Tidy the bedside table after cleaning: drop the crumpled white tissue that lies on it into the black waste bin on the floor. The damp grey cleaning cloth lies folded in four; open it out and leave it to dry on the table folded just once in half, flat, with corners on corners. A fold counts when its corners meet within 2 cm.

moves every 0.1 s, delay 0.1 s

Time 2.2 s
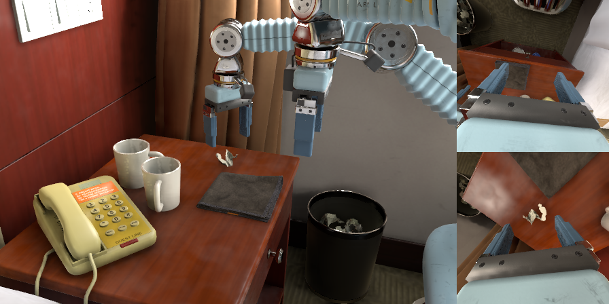C526 R502606484500600500420500440086e581547470 L536577420500600500469500405094e579518353

hold
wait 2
R501497499
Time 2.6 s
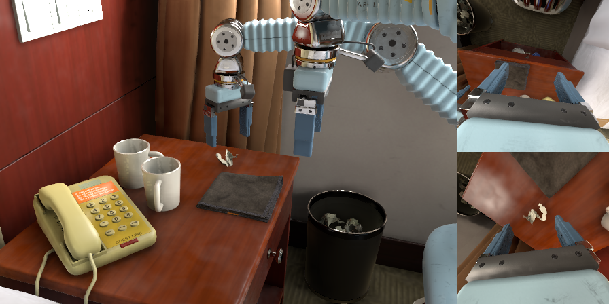C526 R502606484500600500420500440086e581547470 L536577420500600500469500405094e579518353

R501496499
hold
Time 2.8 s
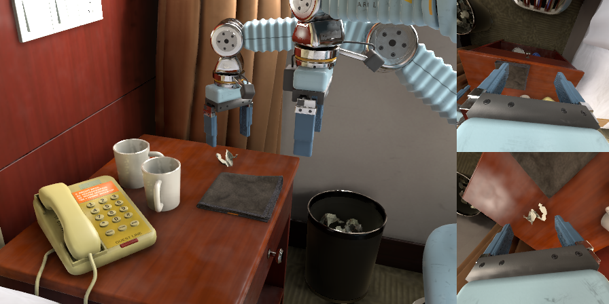C526 R502605484500600500420500440086e581547470 L536577420500600500469500405094e579518353

hold
hold
R499508499
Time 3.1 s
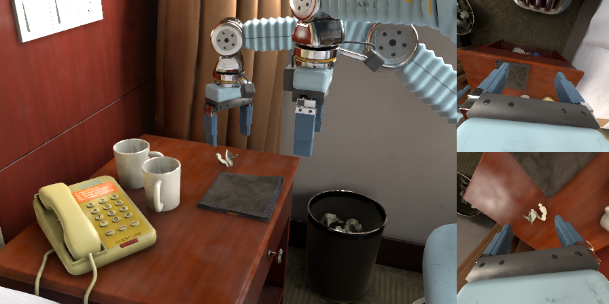C526 R502605484500600500420500440086e581547470 L536577420500600500469500405094e579518353

R498518498
R498526498
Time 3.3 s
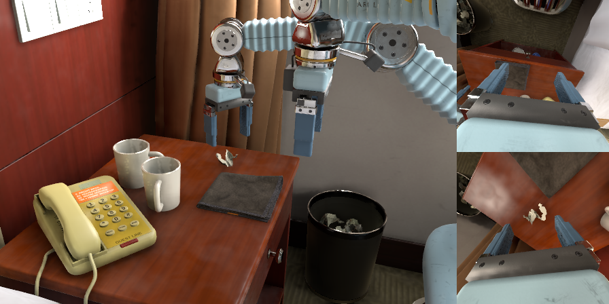C526 R502606484500600500420500440086e581547470 L536577420500600500469500405094e579518353

R498526497
R498523497
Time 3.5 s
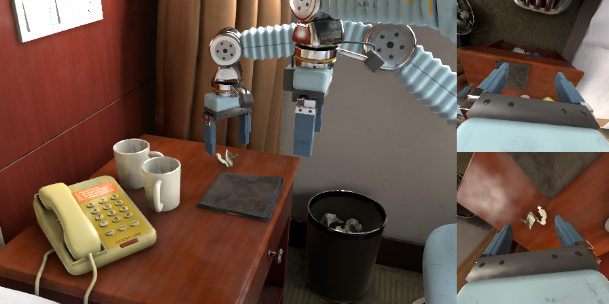C526 R502612484500600500420500440086e581549470 L536577420500600500469500405094e579518353

R499519498
R500510499
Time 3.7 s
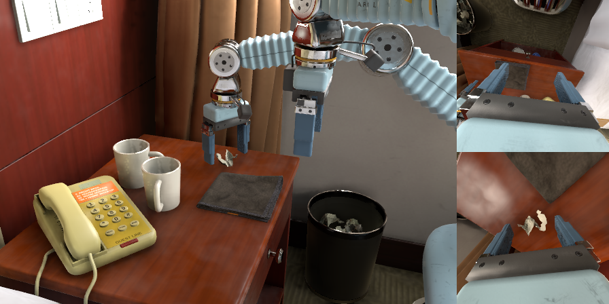C526 R501617483500600500420500440086e580550471 L536577420500600500469500405094e579518353

R500503499
hold
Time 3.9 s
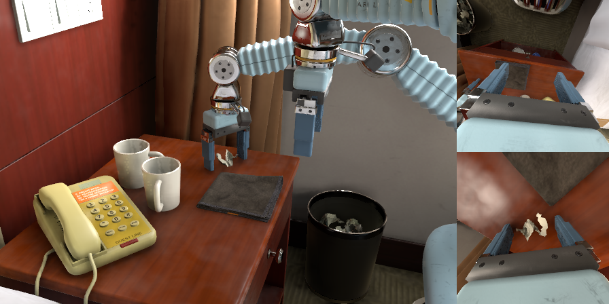C526 R501620483500600500420500440086e579550471 L536577420500600500469500405094e579518353

R500498499500500500496
hold
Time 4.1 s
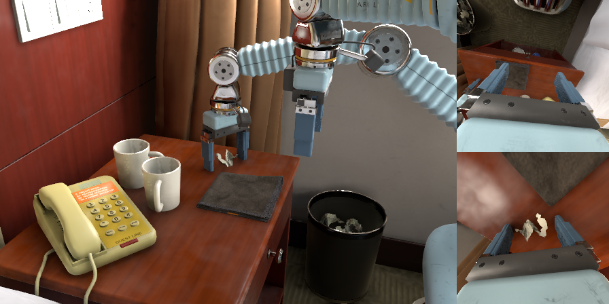C526 R501620483500600500420500440086e579550471 L536577420500600500469500405094e579518353

R501498500500500500496
hold
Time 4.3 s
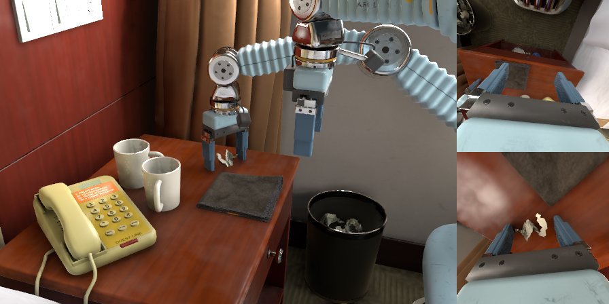C526 R501620483500600500420500440082e579551471 L536577420500600500469500405094e579518353

R501498500501500500496
hold
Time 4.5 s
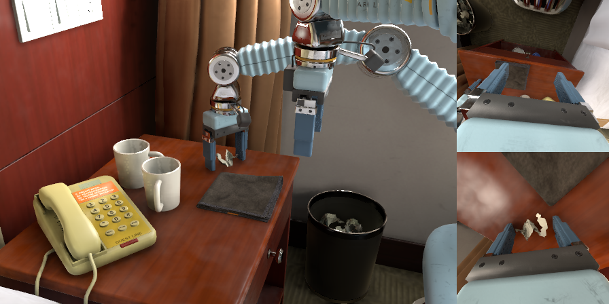C526 R501620483500600500420500440078e579551471 L536577420500600500469500405094e579518353

R500498499500500500496
hold
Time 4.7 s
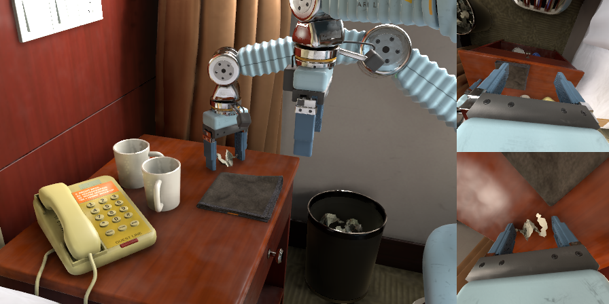C526 R501620483500600501420501440074e579550471 L536577420500600500469500405094e579518353

R501499499500500500496
hold
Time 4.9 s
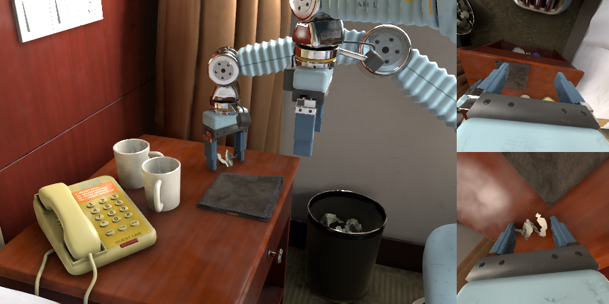C526 R501620483500600500420500440070e579551471 L536577420500600500469500405094e579518353

R501498500500500500496
R500498500
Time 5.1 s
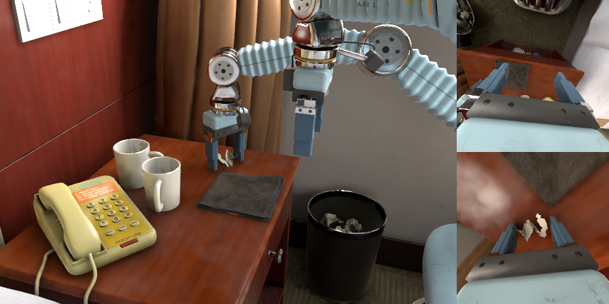C526 R501620483500600500420500440062e579550471 L536577420500600500469500405094e579518353

R500498500500500500496
hold
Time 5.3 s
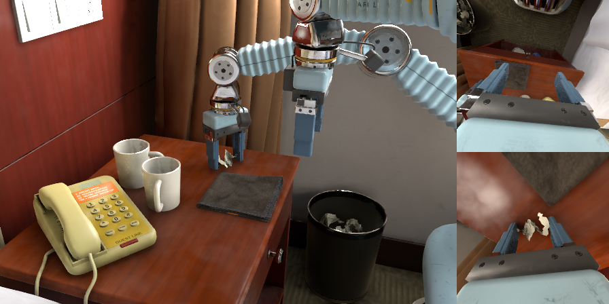C526 R501620483500600500420500440058e579551471 L536577420500600500469500405094e579518353

R501498499500500501496
hold
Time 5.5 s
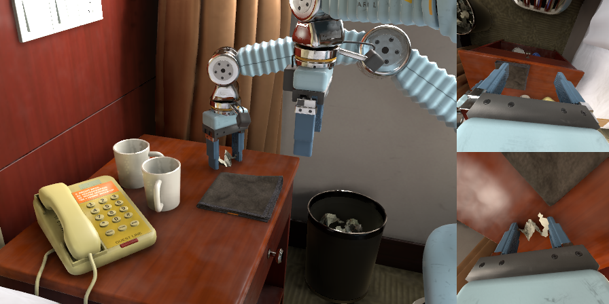C526 R501620483500600500420500440058e579551471 L536577420500600500469500405094e579518353

R501499500500500500496
hold
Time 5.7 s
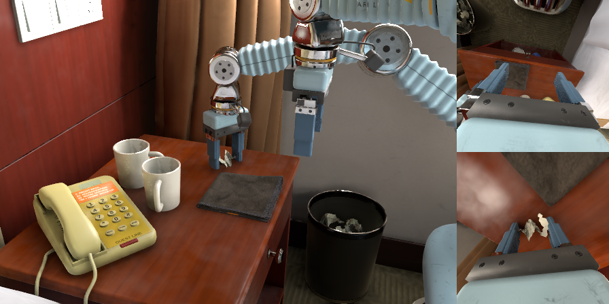C526 R501620483500600500420500440056e580550471 L536577420500600500469500405094e579518353

R500499500500500500496
R500499500500500500505
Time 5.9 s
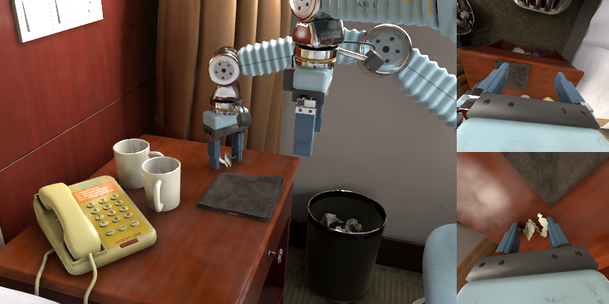C526 R501620483500600500420500440054e579550471 L536577420500600500469500405094e579518353

R500499499500500500505
R501499499500500500505
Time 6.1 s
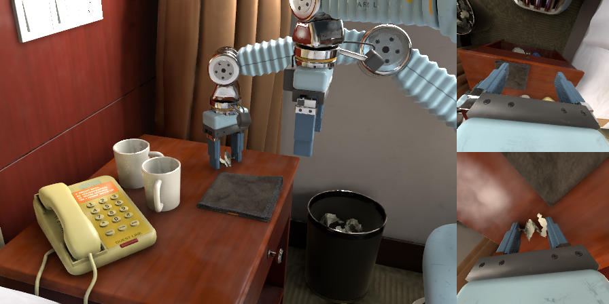C526 R501620483500600500420500440052e579551471 L536577420500600500469500405094e579518353

R501498499500500500505
R501496500
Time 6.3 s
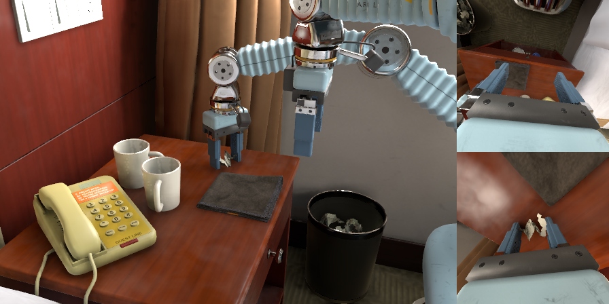C526 R501620483500600500420500440050e579551471 L536577420500600500469500405094e579518353

R500485500500500500505
R502473500
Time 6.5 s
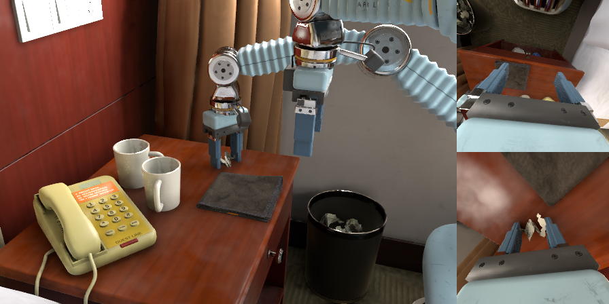C526 R501620483500600500420500440048e579551471 L536577420500600500469500405094e579518353

R511463501500500501505
R523461504
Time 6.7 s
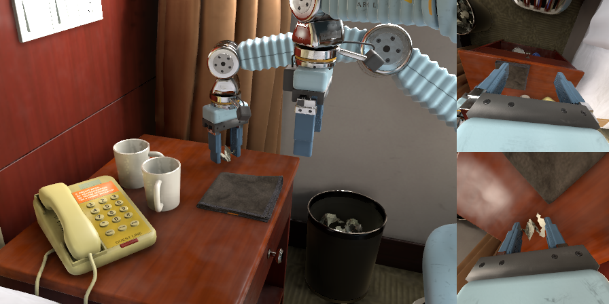C526 R501613483500600500420500440046e582547470 L536577420500600500469500405094e579518353

R537472507500500500505
R548487510
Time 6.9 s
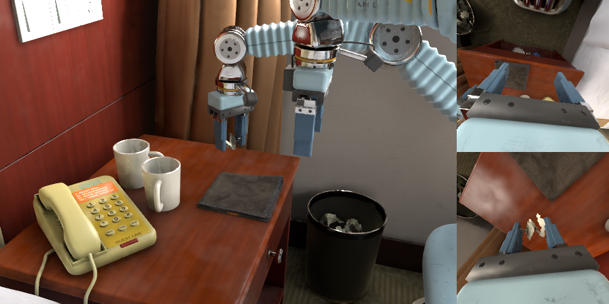C526 R505607484499600500420499440046e585544471 L536577420500600500469500405094e579518353

R553496512500501499505
R554499512
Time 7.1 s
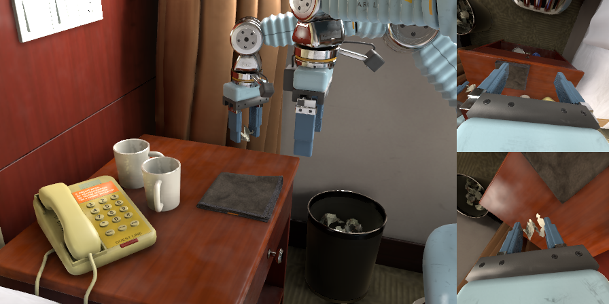C526 R514605486499600500420499440045e594536473 L536577420500600500469500405094e579518353

R554502515500500499500
R553504518500500499505
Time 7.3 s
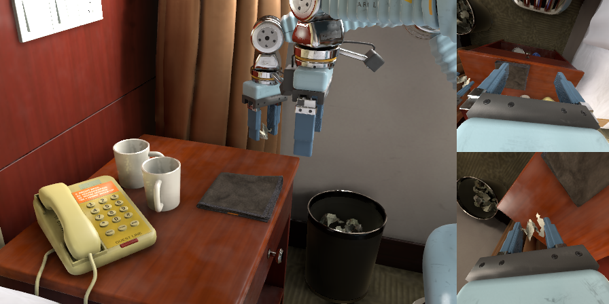C526 R525605488499600500420500440044e603530475 L536577420500600500469500405094e579518353

R552506521
R550507523
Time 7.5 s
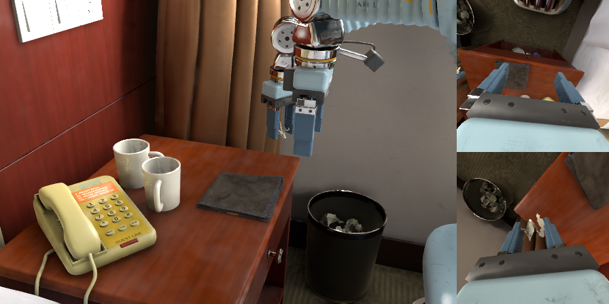C526 R536606492500600500420500440043e612526476 L536577420500600500469500405094e579518353

R548508525
R547509527500500500505
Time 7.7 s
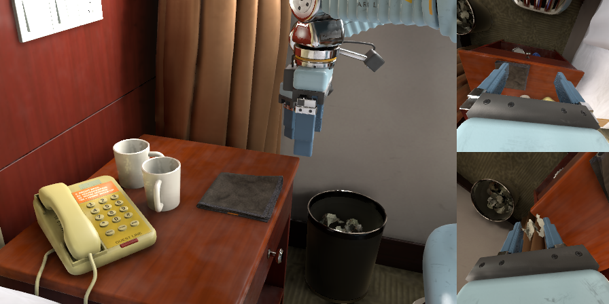C526 R546607497500600500420500440043e620523477 L536577420500600500469500405094e579518353

R545510528
R544511529
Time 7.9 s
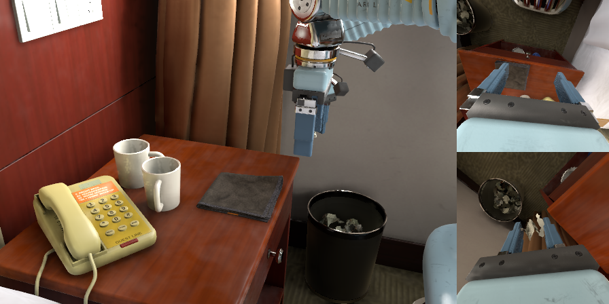C526 R556610503500600500420500440042e627521478 L536577420500600500469500405094e579518353

R543515530
R541520529
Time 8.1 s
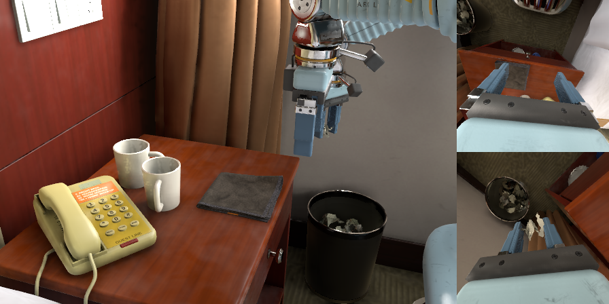C526 R565612509500600500420500440042e632521478 L536577420500600500469500405094e579518353

R536527527
R532532524
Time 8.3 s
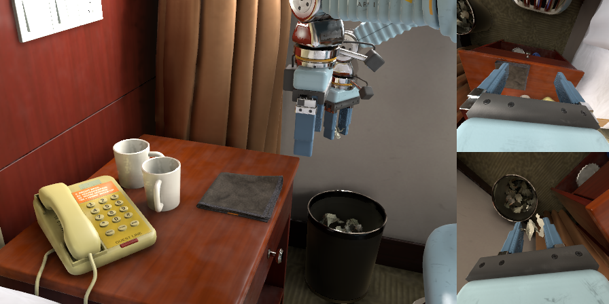C526 R576618517500600500420500440042e636521480 L536577420500600500469500405094e579518353

R528539520
R523544516
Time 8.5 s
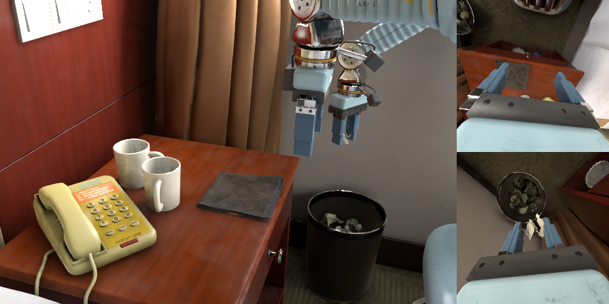C526 R580624520500600500420500440042e635522481 L536577420500600500469500405094e579518353

R516548512
R511550509
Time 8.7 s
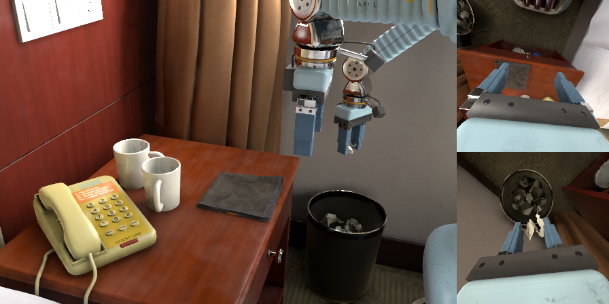C526 R585633524500600500420500440042e633524484 L536577420500600500469500405094e579518353

R507551506e480523525
R504552504
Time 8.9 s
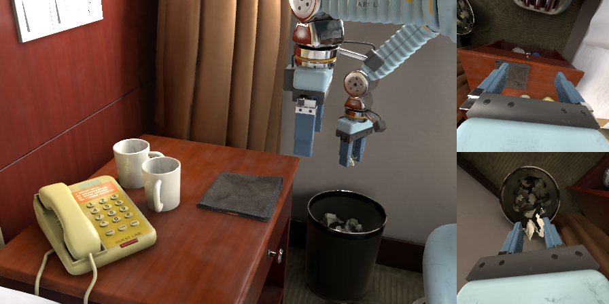C526 R588644526500600500420500440042e629528489 L536577420500600500469500405094e579518353

R503552502
R502552502
